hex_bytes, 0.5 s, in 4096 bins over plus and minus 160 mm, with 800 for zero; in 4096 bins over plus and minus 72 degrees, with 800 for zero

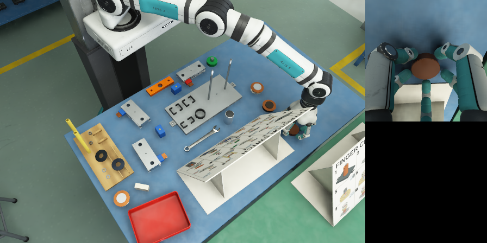R 436 1006 532, -3 99 -11, -30 -12 -95, 55, tips 0 -35 147, 34 -11 146, 21 29 146, -21 29 146, -34 -11 146. Base. Camera 1025, 0 87 49, 100 0 0

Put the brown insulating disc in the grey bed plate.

800800800800800800CA88008547EC7A28217E57C97B37E78327AC7E685C8237F1800800800
